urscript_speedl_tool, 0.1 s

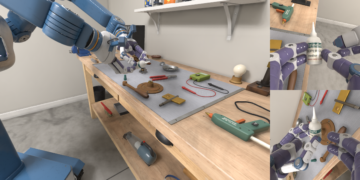R -17 116 492, 62 48 62, -7 82 -57, 41, tips 0 -30 145, 12 28 146, -12 28 146. L 11 136 531, 43 54 -72, -81 -13 -58, 20, tips 0 18 145, 12 -19 146, -12 -20 146. Camera 305, 0 43 90, 100 0 0

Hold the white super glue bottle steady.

speedl(in_tool([-0.003, 0.005, 0.092, 0.00, 0.00, 0.00]), a=5) # right
rq_move(171) # right
set_thumb([0.000, 0.000, 0.000]) # right
set_index([0.000, 0.000, 0.000]) # right
set_middle([0.000, 0.000, 0.000]) # right
speedl(in_tool([0.000, 0.000, 0.000, 0.00, 0.00, 0.00]), a=5) # left
rq_move(244) # left
set_thumb([0.000, 0.000, 0.000]) # left
set_index([0.000, 0.000, 0.000]) # left
set_middle([0.000, 0.000, 0.000]) # left
